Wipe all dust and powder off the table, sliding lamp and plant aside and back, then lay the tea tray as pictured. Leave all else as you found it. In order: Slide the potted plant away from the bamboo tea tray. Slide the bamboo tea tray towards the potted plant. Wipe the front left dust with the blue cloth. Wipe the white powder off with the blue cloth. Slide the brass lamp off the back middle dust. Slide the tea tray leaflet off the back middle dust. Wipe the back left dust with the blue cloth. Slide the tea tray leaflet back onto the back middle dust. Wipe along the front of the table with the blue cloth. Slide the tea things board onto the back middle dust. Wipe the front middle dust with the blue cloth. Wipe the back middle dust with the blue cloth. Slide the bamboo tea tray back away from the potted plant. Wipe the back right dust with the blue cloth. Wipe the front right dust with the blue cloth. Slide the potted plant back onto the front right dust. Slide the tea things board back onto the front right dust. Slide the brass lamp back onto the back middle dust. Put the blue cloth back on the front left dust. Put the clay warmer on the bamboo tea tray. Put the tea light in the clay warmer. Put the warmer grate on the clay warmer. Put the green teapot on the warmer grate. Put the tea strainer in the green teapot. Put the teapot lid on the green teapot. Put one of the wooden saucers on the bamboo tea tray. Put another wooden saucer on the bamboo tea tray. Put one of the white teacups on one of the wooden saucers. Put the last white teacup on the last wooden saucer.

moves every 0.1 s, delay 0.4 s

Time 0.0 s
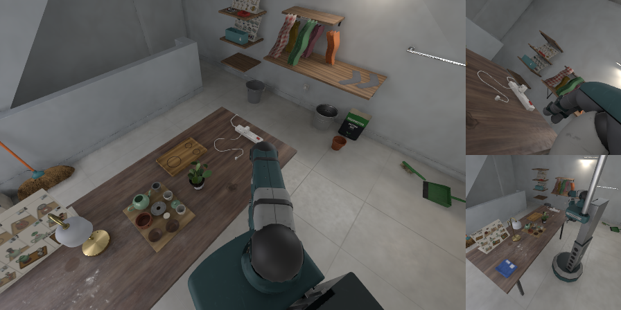C550 R522731350499588547509453588096t515488623i521606624m504606625e527635362 E471551

hold
E510501
E534505
E568509
E600514
E623517
E629518
E619516
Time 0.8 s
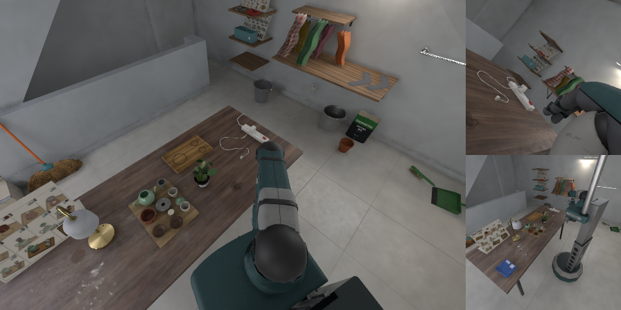C551 R535731347505588547519453586096t515488623i521606624m504606625e541635359 E477551

E592512
E556508
hold
hold
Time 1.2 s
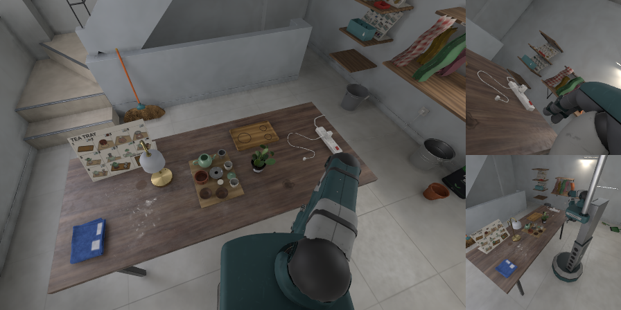C555 R588729315527588539559453565096t515488623i521606624m504606625e599633322 E507555

hold
hold
hold
hold
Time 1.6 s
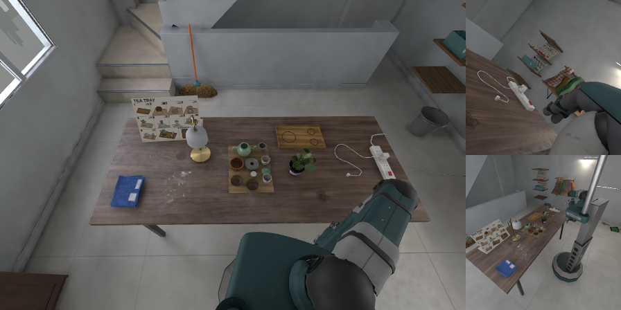C557 R602729297534588533571453553096t515488623i521606624m504606625e614633302 E518557

E497500
E479503
E454507
E433511
E432511
E452508
hold
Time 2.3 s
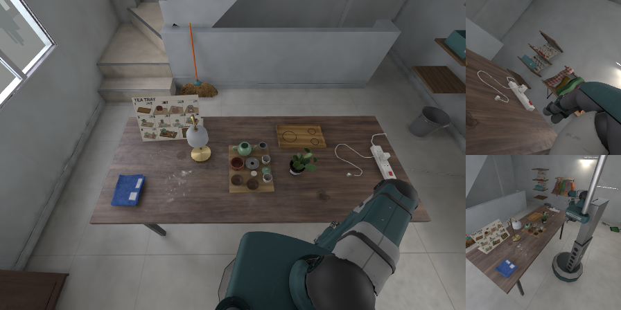C557 R599729301533588534568453556096t515488623i521606624m504606625e611633306 E516557

hold
hold
hold
hold
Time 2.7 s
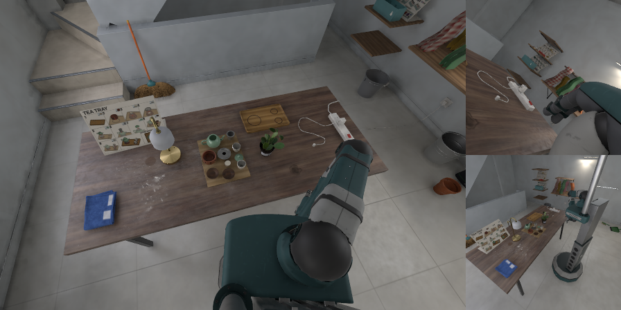C560 R580728323524588541553453570096t515488623i521606624m504606625e591632331 E502560

hold
R495495508498494496500
R491490516496488492500
R488487521495486490500
R487487523495485489500
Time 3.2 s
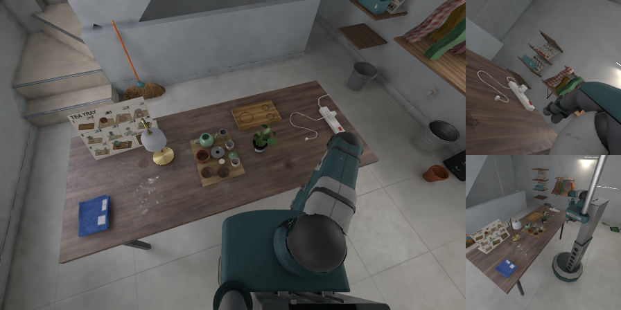C560 R577728326523588542551453572096t515488623i521606624m504606625e587632334 E500560

R487487523495485488500
R486486523496485488500
R485485524496485488500
R485485524496485488500
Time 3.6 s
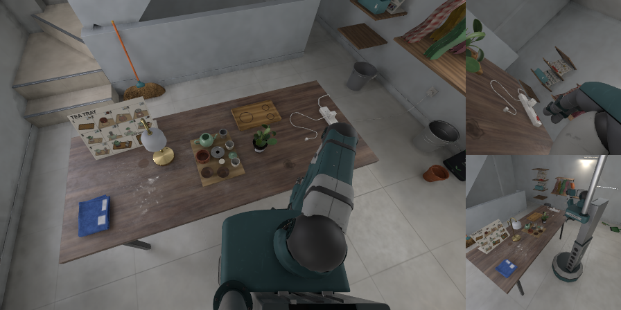C560 R573723334527587540530453583096t515488623i521606624m504606625e579624341 E500560

R485486524497486488500
R485486524497486487500
R485485525497486486500
R484485525498486486500
